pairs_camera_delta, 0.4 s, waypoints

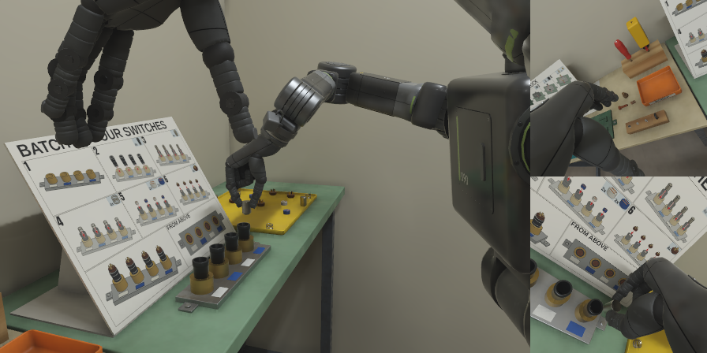R -38 49 853, 2 97 22, -94 -6 34, 4, tips 15 33 124, 16 61 125, 6 45 63, -10 42 56, -22 41 51. L -74 -36 313, 2 97 22, 99 1 -13, 96, tips 15 12 123, 21 -106 124, 4 -106 125, -13 -107 122, -28 -104 102. Base. Camera 343, -2 -98 -22

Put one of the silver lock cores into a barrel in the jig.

R: position x=-3 y=+12 z=-10 rotation rx=-0.2 ry=-0.1 rz=+0.2 grip=-4 thumb thumb_x=+2 thumb_y=+14 thumb_z=-4 index index_x=+2 index_y=-13 index_z=-4 middle middle_x=+0 middle_y=+0 middle_z=+0 ring ring_x=+0 ring_y=-1 ring_z=+1 little little_x=+1 little_y=-1 little_z=+0 | L: position x=+1 y=+0 z=+0 rotation rx=-0.1 ry=+0.0 rz=+0.0 | base forward=+0 left=+0 turn_left=+0.0
